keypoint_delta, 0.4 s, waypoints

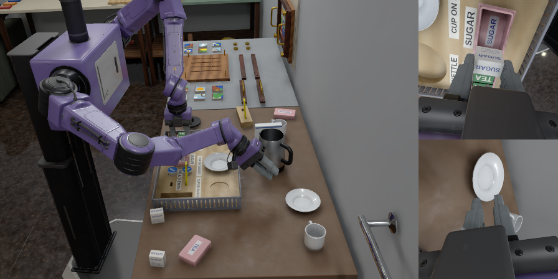R 161 831 1035, 72 66 -21, 64 -75 -18, 18. L -145 827 1251, 1 100 0, -100 1 1, 40. Base. Camera 937, -3 56 83, 100 5 0

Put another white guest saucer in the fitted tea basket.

R522549485515486495510481495 L501506500503499500494500500 B500500500
